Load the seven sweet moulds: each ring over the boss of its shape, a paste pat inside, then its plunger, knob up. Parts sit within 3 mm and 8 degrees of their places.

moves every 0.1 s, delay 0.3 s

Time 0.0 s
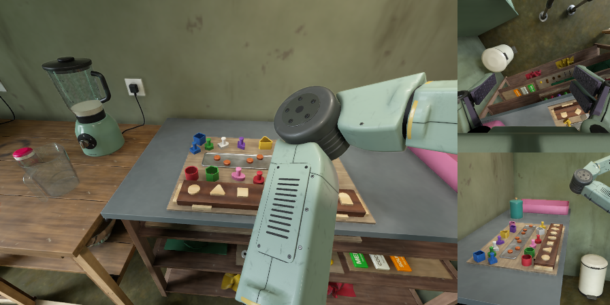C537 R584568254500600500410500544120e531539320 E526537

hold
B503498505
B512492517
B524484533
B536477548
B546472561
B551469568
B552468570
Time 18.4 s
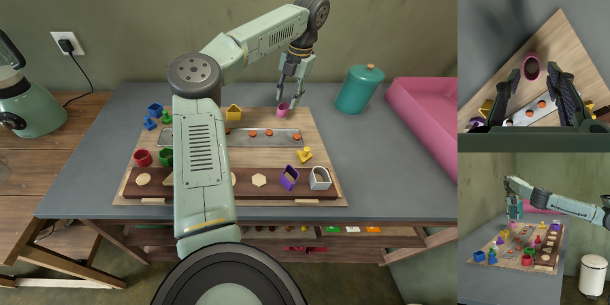C550 R548600396499600499573500431047e484553335 E500550

R501500500
hold
hold
hold
R501500500
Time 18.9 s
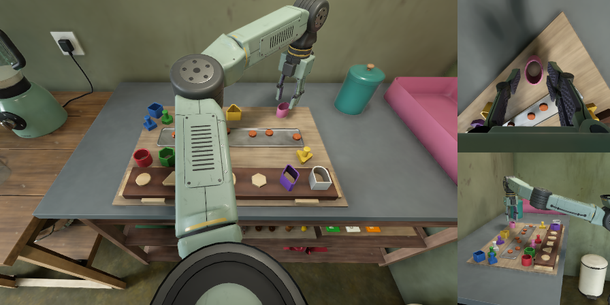C550 R548600397499600500573500431047e484553335 E500550

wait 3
R500505500
R500510500
R499514500
R499513500
R500510500
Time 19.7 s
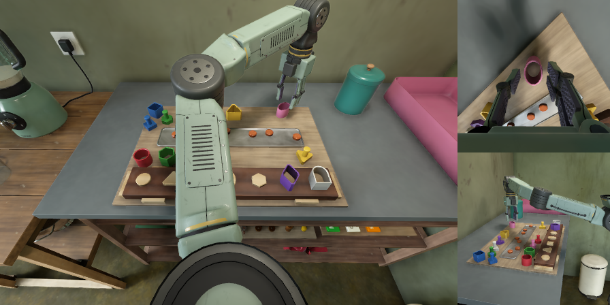C550 R549601397500600500572500431047e484554335 E500550

R500506500
hold
R500501500
hold
R500500500500500500487
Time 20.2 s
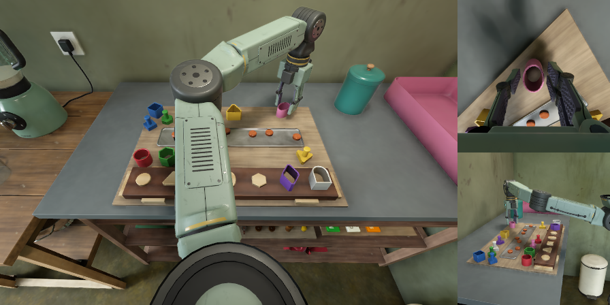C550 R548607397499600500572500431047e483556335 E500550

hold
hold
hold
hold
hold
R500497499
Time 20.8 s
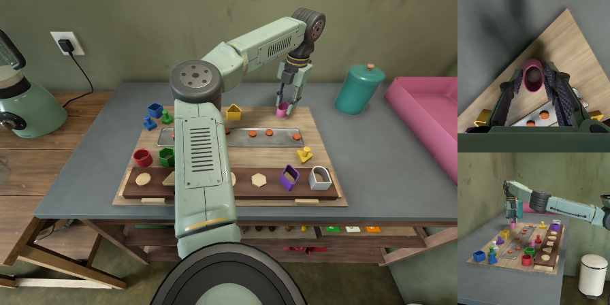C550 R548607397499600500572500431037e483556335 E500550

R499491498
R495486492500498500500
R488486483500495500500
R481489472500492500500
R475492462500489500500e456494485
R471493456500487500500
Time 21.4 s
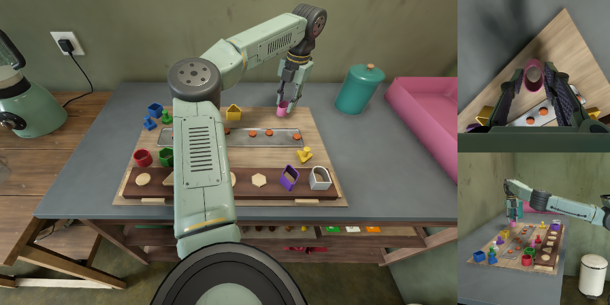C550 R547603394499600500574500433037e479553334 E500550

R469495453499486500500
R470495453499486500500
R470495453499486500500
R469494453499486500500
R469495453498487500500
